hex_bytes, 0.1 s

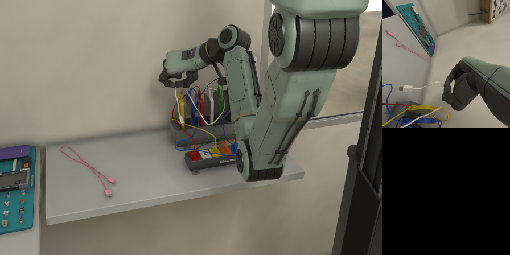R -55 524 1252, -20 82 54, -98 -21 -4, 0, tips 21 50 127, 26 60 130, 8 54 76, -14 52 67. Camera 1612, 0 47 88, 100 1 0

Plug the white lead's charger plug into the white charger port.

8518598137F59088C1FFF800800800800800800800800800800800800
